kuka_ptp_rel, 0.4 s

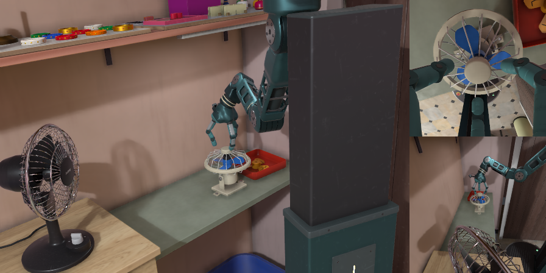R joints 8 30 79 38 -91 116, 577 -2 978, 3 1 -100, -47 -88 -2, 71, tips 0 -44 152, 38 22 153, -38 22 153. Torso joints 801. Base. Camera -799 524 1549, 89 -29 -34, -33 -94 -9

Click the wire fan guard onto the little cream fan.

PTP_REL {A1 1.43, A2 -11.21, A3 24.62, A4 1.53, A5 0.99, A6 2.36}
GRIP(84.6)
SET_thumb({thumb_x 0.0, thumb_y -1.2, thumb_z 0.0})
SET_middle({middle_x -1.2, middle_y 0.4, middle_z 0.0})
